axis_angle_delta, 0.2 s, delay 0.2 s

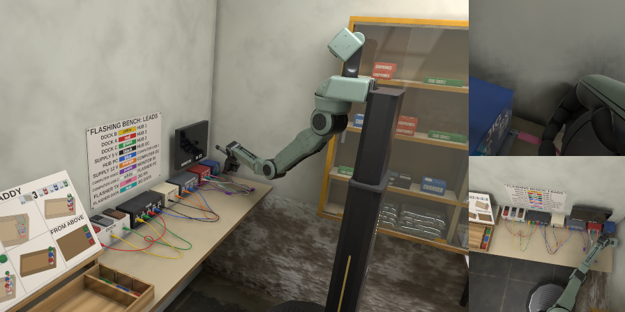R 756 -353 33, 36 3 -93, 4 -100 -1, 0, tips 22 45 129, 25 63 131, 8 53 82, -14 50 72. Base. Camera -286 1391 817, 47 -83 -31, -85 -51 7

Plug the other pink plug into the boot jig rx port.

position: -0.1 -0.1 0.0; rotation: -0.16 -0.98 0.09 3.8; gripper: 0.0; thumb: 0.0 0.3 -0.1; index: 0.0 -0.2 -0.1; middle: 0.0 0.0 0.1; ring: 0.0 -0.1 0.1
base: 0.0 0.0 0.0
